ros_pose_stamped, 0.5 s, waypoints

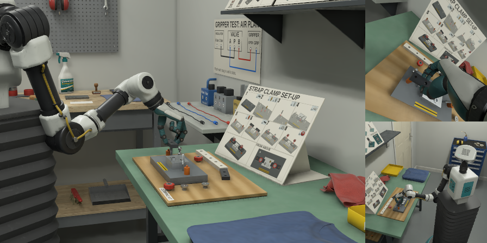R 494 -278 103, 0 0 -100, 83 -56 0, 21, tips 16 29 124, 24 65 126, 6 65 125, -10 42 56, -22 41 51. Base. Camera -741 -1287 481, 77 60 -19, 61 -79 0
pose: {position: {x: 0.4943, y: -0.2780, z: 0.1028}, orientation: {x: -0.884, y: -0.467, z: 0.001, w: 0.002}}
gripper: {position: 0.0210}
thumb: {thumb_x: 0.0156, thumb_y: 0.0293, thumb_z: 0.1240}
index: {index_x: 0.0239, index_y: 0.0653, index_z: 0.1256}
middle: {middle_x: 0.0064, middle_y: 0.0653, middle_z: 0.1254}
ring: {ring_x: -0.0100, ring_y: 0.0423, ring_z: 0.0562}
little: {little_x: -0.0217, little_y: 0.0413, little_z: 0.0508}
base: {forward: 0.0000, left: 0.0000, turn_left: 0.000}

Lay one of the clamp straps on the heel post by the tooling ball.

pose: {position: {x: 0.4944, y: -0.2782, z: 0.0740}, orientation: {x: -0.884, y: -0.467, z: 0.001, w: 0.002}}
gripper: {position: 0.0062}
thumb: {thumb_x: 0.0156, thumb_y: 0.0333, thumb_z: 0.1230}
index: {index_x: 0.0239, index_y: 0.0633, index_z: 0.1246}
middle: {middle_x: 0.0064, middle_y: 0.0632, middle_z: 0.1244}
ring: {ring_x: -0.0105, ring_y: 0.0418, ring_z: 0.0568}
little: {little_x: -0.0213, little_y: 0.0413, little_z: 0.0507}
base: {forward: -0.0001, left: 0.0000, turn_left: 0.000}
